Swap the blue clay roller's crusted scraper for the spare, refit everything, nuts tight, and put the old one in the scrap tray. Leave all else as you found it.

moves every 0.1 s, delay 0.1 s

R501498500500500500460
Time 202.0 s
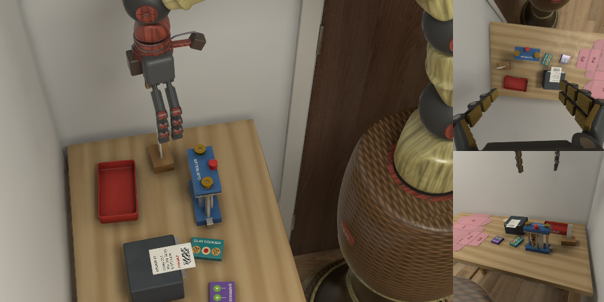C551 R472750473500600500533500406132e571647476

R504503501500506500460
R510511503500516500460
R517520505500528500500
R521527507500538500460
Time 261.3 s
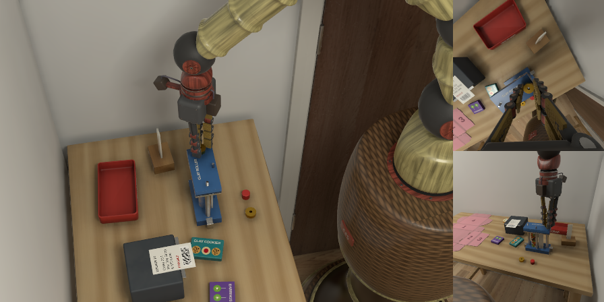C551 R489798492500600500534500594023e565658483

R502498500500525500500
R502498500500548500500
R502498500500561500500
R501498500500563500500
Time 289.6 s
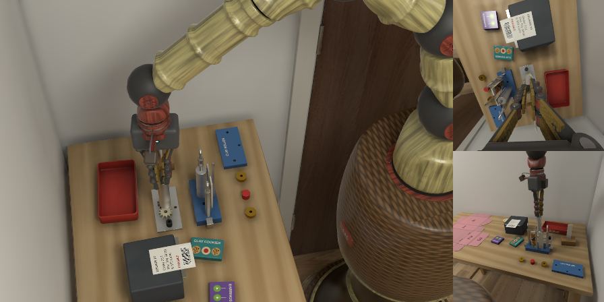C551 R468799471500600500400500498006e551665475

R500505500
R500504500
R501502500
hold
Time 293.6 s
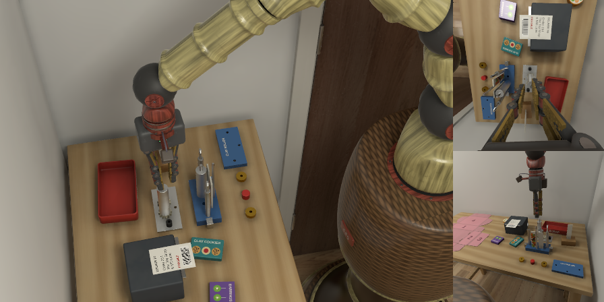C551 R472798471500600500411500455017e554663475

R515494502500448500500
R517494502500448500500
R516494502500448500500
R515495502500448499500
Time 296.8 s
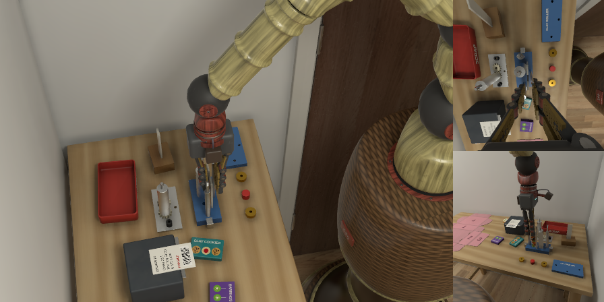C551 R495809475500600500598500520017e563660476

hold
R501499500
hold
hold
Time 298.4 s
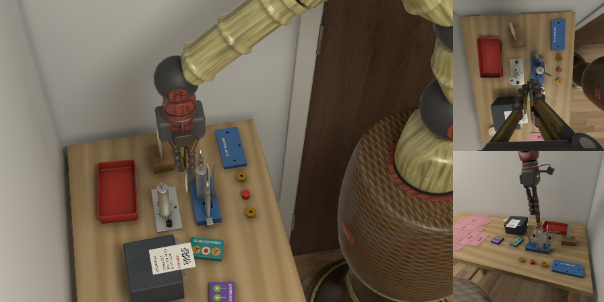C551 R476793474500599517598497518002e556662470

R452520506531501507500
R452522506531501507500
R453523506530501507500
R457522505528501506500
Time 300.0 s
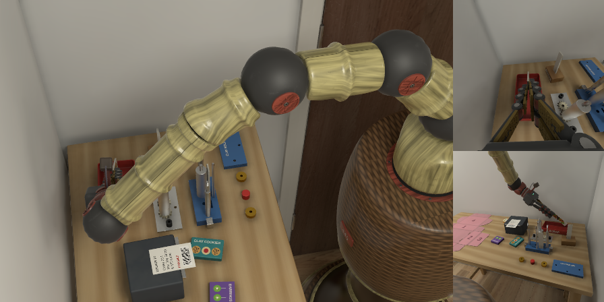C551 R441811477489561579599500514002e525701448

hold
hold
R500506501
R499514502
R500518502
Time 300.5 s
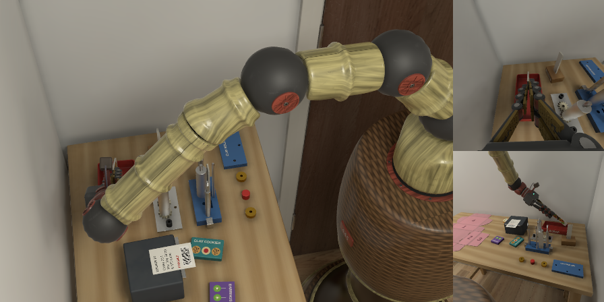C551 R441813478489561579599500513002e524704448

R500515501500500500500
R501511501
R501506501500500500518
R501502501
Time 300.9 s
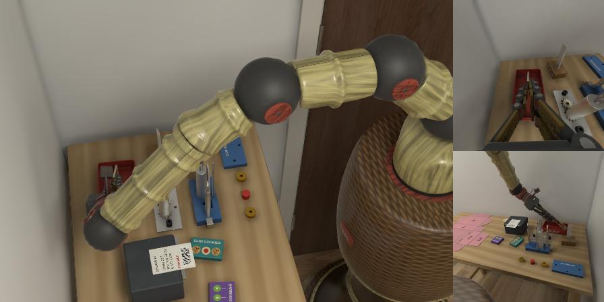C551 R440820478490561579599500513002e522708448

R501500500
hold
hold
hold
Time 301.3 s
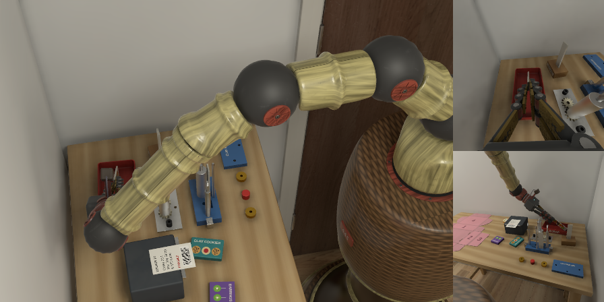C551 R440821478490560579599500513012e522708447

hold
hold
hold
hold
R503494505496506507496
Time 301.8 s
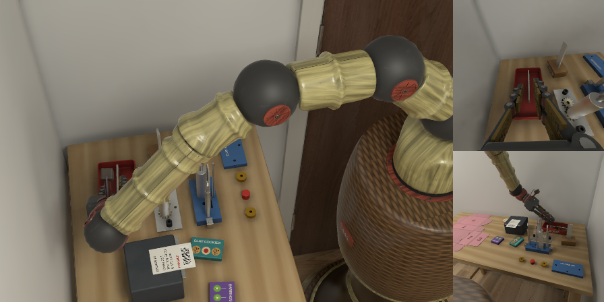C551 R440821478490561579599500513024e522708447

R506489510491513516500
R510484516486523525500
R514484520483530529500
R514483522481535531500
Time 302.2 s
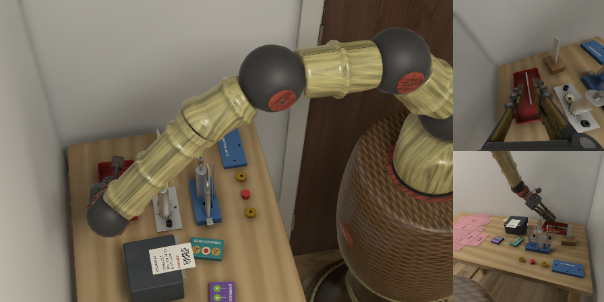C551 R443817482490569572596526488020e527697455

R513484521481537530500
R513483520482539527500
R513483520482540525500
R514483521482542523500
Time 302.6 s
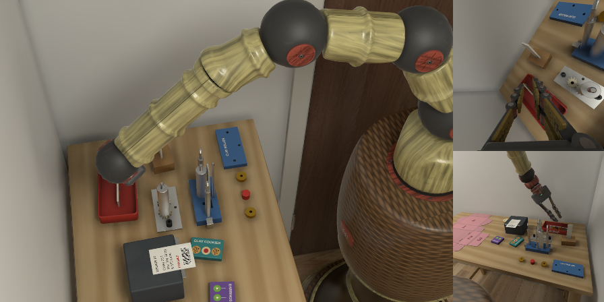C551 R448810491493583555558549435020e535685467

R514483521482543521500
R514485520483545518500
R513486519483546516500
R513488519484546513500
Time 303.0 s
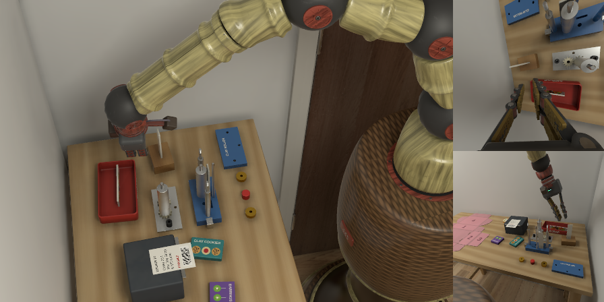C551 R454804500495593536491536407020e543677478

R514488521484546511500
R514491521484547508500
R514493520485548506500
R513496517486545503500
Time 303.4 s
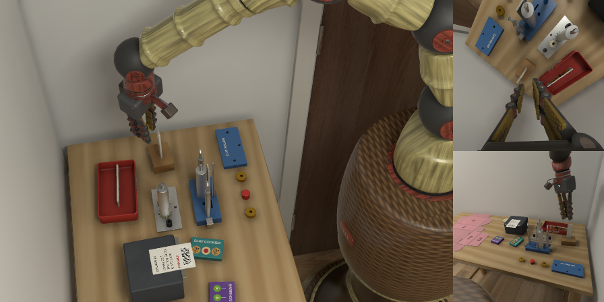C551 R459801509498599515429509430020e547674488

R510498514488538502500
R507502509492525500500
R506505505497512500500
hold
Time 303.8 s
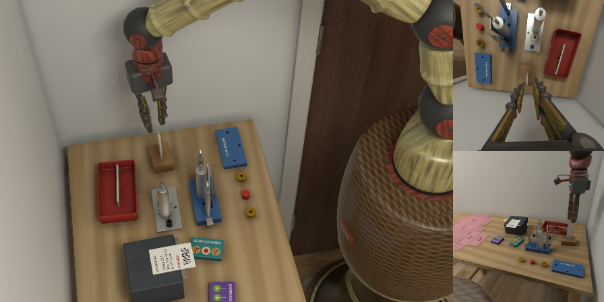C551 R462801514500600500405500469020e547674494

R502500500500500500500
hold
hold
hold
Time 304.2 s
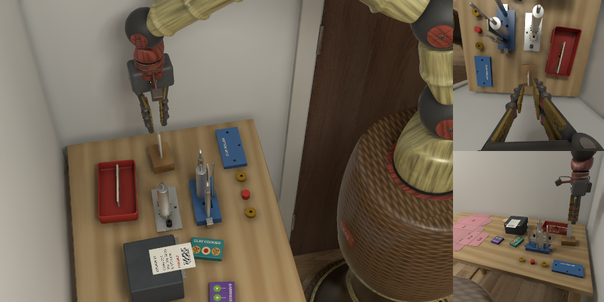C551 R463802515500600500404500470020e547674494

hold
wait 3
R502497498
hold
R502498498
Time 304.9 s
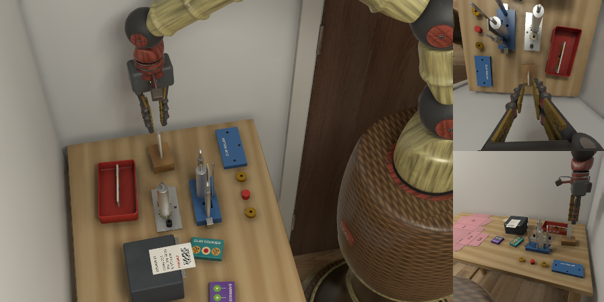C551 R463802514500600500405500470020e548674494

hold
hold
R501507499500501500500
R501516499
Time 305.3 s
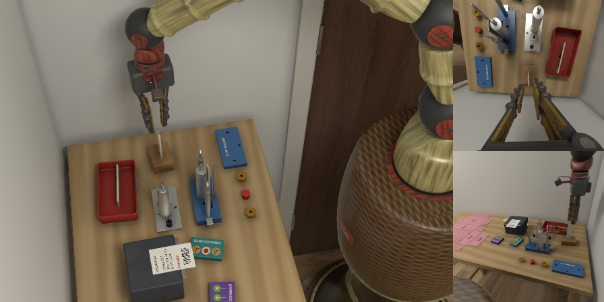C551 R463802514500600500405500470020e547675494

R502517499500501500500
R501511500500500501480
hold
R502500499
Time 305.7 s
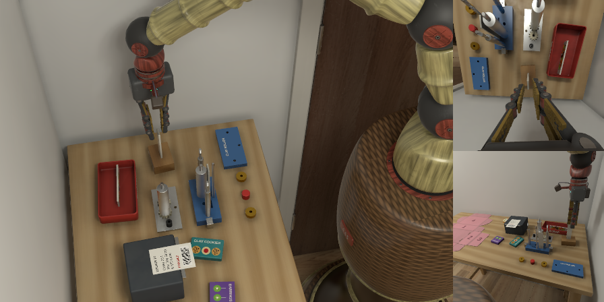C551 R463809514500600500404500471020e545677494

R501498499
hold
hold
hold
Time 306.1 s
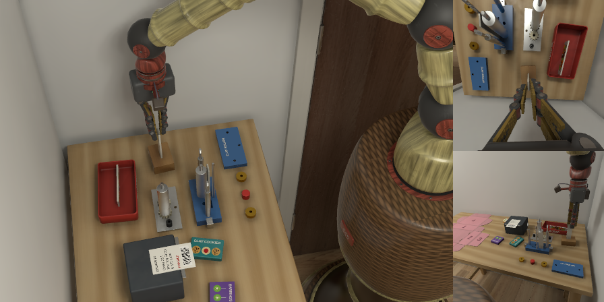C551 R463809514500600500404500471003e545677494

hold
hold
R501487500
R502475499500499500500
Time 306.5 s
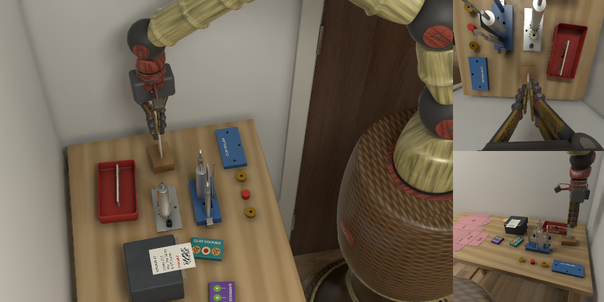C551 R463809514500600500404500471002e546677494

R504464497501495500500
R508461493501489500500
R515461486501473501500
R523465480502457502500
